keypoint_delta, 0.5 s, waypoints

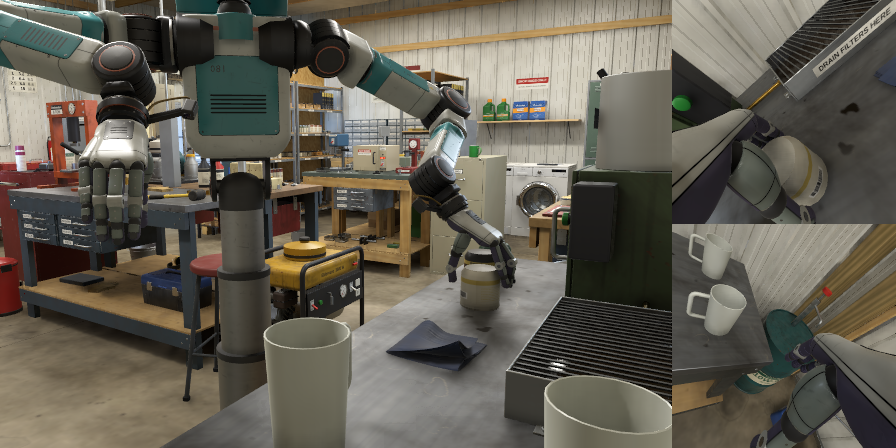R -255 109 666, 0 100 0, 21 0 -98, 93, tips 15 -10 122, 21 103 119, 4 105 123, -13 105 119, -28 101 98. L 276 277 1004, 1 100 -1, -85 2 53, 91, tips 15 6 122, 21 -100 120, 4 -101 123, -13 -102 120, -28 -99 100. Camera 331, 0 16 99, 100 1 0

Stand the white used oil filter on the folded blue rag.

R500500500 L500500500519499489481500512t500484500i500501501m500512500r500516500l500508503
